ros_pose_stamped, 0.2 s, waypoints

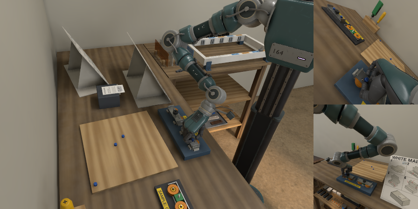R 321 -179 43, -1 0 -100, 96 -27 -1, 12, tips 17 28 106, 17 66 107, 6 43 74, -10 40 66, -22 39 59. Base. Camera 968 119 754, -63 -49 -60, -64 77 4
pose: {position: {x: 0.3213, y: -0.1792, z: 0.0431}, orientation: {x: -0.798, y: -0.603, z: 0.004, w: 0.002}}
gripper: {position: 0.0118}
thumb: {thumb_x: 0.0170, thumb_y: 0.0276, thumb_z: 0.1063}
index: {index_x: 0.0175, index_y: 0.0655, index_z: 0.1074}
middle: {middle_x: 0.0065, middle_y: 0.0432, middle_z: 0.0739}
ring: {ring_x: -0.0099, ring_y: 0.0401, ring_z: 0.0657}
little: {little_x: -0.0215, little_y: 0.0393, little_z: 0.0591}
base: {forward: 0.0000, left: 0.0000, turn_left: 0.000}

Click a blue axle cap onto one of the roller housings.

pose: {position: {x: 0.3215, y: -0.1818, z: 0.0411}, orientation: {x: -0.774, y: -0.633, z: 0.004, w: 0.003}}
thumb: {thumb_x: 0.0169, thumb_y: 0.0275, thumb_z: 0.1063}
index: {index_x: 0.0175, index_y: 0.0649, index_z: 0.1071}
middle: {middle_x: 0.0065, middle_y: 0.0434, middle_z: 0.0734}
ring: {ring_x: -0.0099, ring_y: 0.0401, ring_z: 0.0658}
little: {little_x: -0.0214, little_y: 0.0394, little_z: 0.0591}
